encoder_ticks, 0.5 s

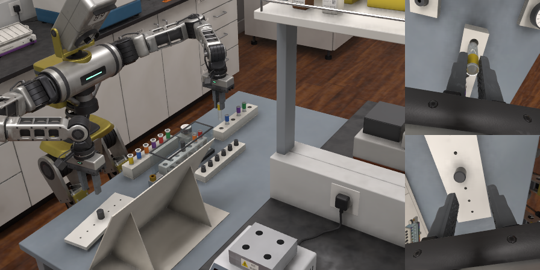R joints 119 68 -121 115 -82 82 -54, 385 -306 126, 0 0 -100, -99 -15 0, 40. L joints 108 62 -106 104 -82 88 -49, 432 300 146, 0 0 -100, -100 0 0, 15. Torso joints 414. Base. Camera 1506 -1112 1071, -55 66 -51, 79 60 -7
3400,2819,676,3361,1116,2986,1430,40,3277,2748,844,3233,1119,3049,1493,15,414,0,0,2048

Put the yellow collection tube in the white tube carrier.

3401,2819,677,3361,1117,2988,1430,40,3332,2555,885,3155,1212,3097,1607,10,412,0,0,2048
